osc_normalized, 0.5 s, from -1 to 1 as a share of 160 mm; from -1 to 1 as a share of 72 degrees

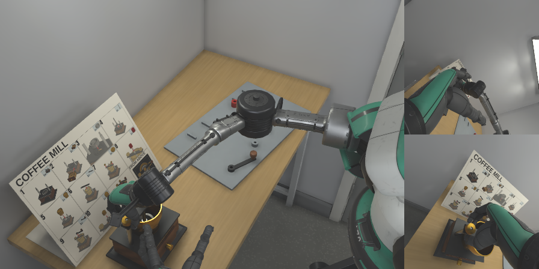R 642 -115 190, 0 0 -100, 79 -61 0, 30, tips 13 24 124, 24 68 125, 7 68 125, -10 41 57, -22 40 52. L 499 57 396, -4 -98 17, -99 6 12, 96, tips 15 12 123, 21 -106 124, 4 -106 125, -13 -107 122, -28 -104 102. Base. Camera 448 534 1096, 1 -73 -69, -100 -1 0

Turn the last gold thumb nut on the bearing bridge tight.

[-0.001, -0.006, 0.006, 0.000, -0.004, 0.792, 0.37, 0.010, -0.005, 0.005, 0.000, 0.008, 0.000, 0.000, 0.011, 0.003, -0.002, -0.001, 0.041, 0.004, -0.010, 0.037, 0.000, 0.000, 0.000, 0.000, 0.000, 0.000, -1.00, 0.000, 0.000, 0.000, 0.000, 0.000, 0.000, 0.000, 0.000, 0.000, 0.000, 0.000, 0.000, 0.000, 0.000, 0.000, 0.000, 0.000, 0.000]
